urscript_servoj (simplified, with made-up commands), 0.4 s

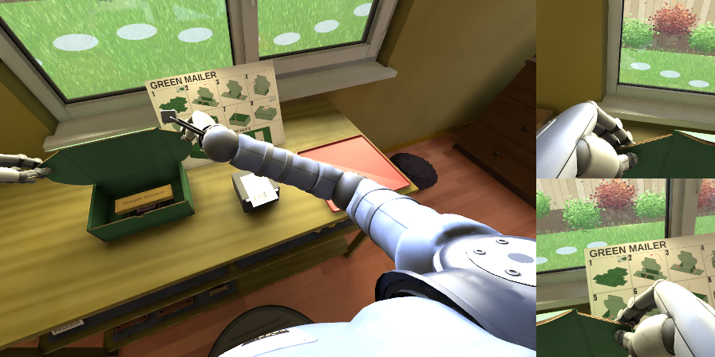R joints 49 17 -56 102 3 -69 100, 636 33 195, 45 58 -68, 88 -42 22, 0, tips 14 41 124, 24 54 126, 7 55 125, -10 41 57, -22 41 52. L joints 19 52 -5 98 59 -44 45, 632 373 195, 46 -57 -69, -88 -42 -24, 0, tips 15 -39 125, 21 -53 125, 4 -53 126, -13 -49 122, -28 -49 110. Torso joints 603. Base. Head -20 52. Camera 121 -25 588, 58 -21 -78, -34 -94 0
right: servoj([0.8547, 0.2903, -0.9706, 1.7848, 0.0442, -1.2090, 1.7508])
right: rq_move(255)
right: set_thumb([0.014, 0.041, 0.124])
right: set_index([0.024, 0.054, 0.126])
right: set_middle([0.007, 0.055, 0.125])
right: set_ring([-0.010, 0.041, 0.057])
right: set_little([-0.022, 0.041, 0.052])
left: servoj([0.3370, 0.9079, -0.0840, 1.7106, 1.0217, -0.7714, 0.7882])
left: rq_move(255)
left: set_thumb([0.015, -0.039, 0.125])
left: set_index([0.021, -0.053, 0.125])
left: set_middle([0.004, -0.053, 0.126])
left: set_ring([-0.013, -0.049, 0.122])
left: set_little([-0.028, -0.049, 0.110])
set_torso([0.603])
set_base([0.000, 0.000, 0.0000])
set_head([-0.3518, 0.9012])

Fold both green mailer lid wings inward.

right: servoj([0.7940, 0.1613, -0.9623, 1.8054, -0.1308, -1.4491, 1.9590])
right: set_thumb([0.017, 0.054, 0.119])
right: set_index([0.022, 0.046, 0.123])
right: set_middle([0.006, 0.048, 0.122])
right: set_ring([-0.010, 0.042, 0.056])
right: set_little([-0.021, 0.041, 0.052])
left: servoj([0.2485, 0.8113, 0.0027, 1.8918, 0.6711, -0.9528, 1.2337])
left: rq_move(254)
left: set_thumb([0.016, -0.053, 0.120])
left: set_index([0.020, -0.048, 0.123])
left: set_middle([0.005, -0.045, 0.122])
left: set_ring([-0.012, -0.045, 0.120])
left: set_little([-0.028, -0.050, 0.110])
set_base([0.000, 0.000, -0.0002])
